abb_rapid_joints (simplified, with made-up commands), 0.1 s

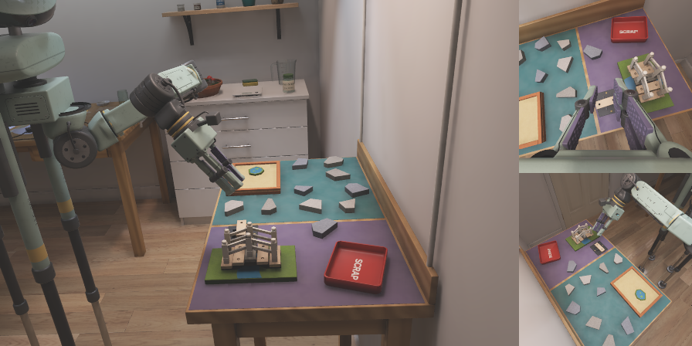R joints -17 110 73 118 103 91 -76, 638 -340 145, 60 -21 -77, -44 -89 -10, 26. Torso joints 592. Base. Camera 594 -1176 517, 11 91 -40, 99 -15 -7
MoveAbsJ [-16.8,110.3,73.4,118.2,103.4,90.9,-75.5], v10, fine, tool0;
g_MoveTo 26.5;
Set_torso [592.0];
Set_base [0.0,0.0,0.0];

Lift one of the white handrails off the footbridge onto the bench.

MoveAbsJ [-6.8,109.4,77.0,114.2,111.4,94.6,-83.5], v400, fine, tool0;
Set_base [-0.2,0.3,0.0];
